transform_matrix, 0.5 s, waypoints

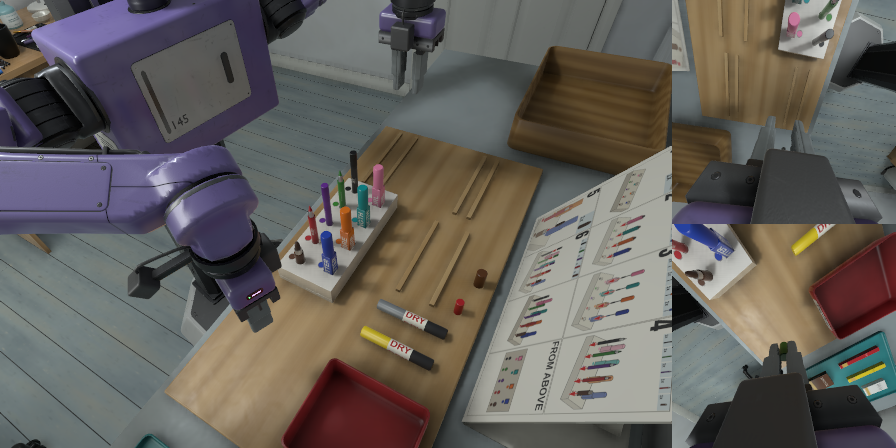R 497 -209 155, 0 0 -100, 98 -22 0, 12. L 393 256 225, 0 0 -100, -98 -20 0, 25. Base. Camera 773 -312 610, -49 46 -74, 74 67 -7
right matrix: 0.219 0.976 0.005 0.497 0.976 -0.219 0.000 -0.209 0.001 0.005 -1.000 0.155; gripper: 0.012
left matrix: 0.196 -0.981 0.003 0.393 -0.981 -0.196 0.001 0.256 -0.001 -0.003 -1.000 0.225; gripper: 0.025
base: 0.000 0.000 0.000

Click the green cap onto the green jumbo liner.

right matrix: 0.116 0.993 -0.004 0.425 0.993 -0.116 0.000 -0.025 0.000 -0.004 -1.000 0.216; gripper: 0.000
left matrix: 0.196 -0.981 0.003 0.393 -0.981 -0.196 0.001 0.256 0.000 -0.003 -1.000 0.225
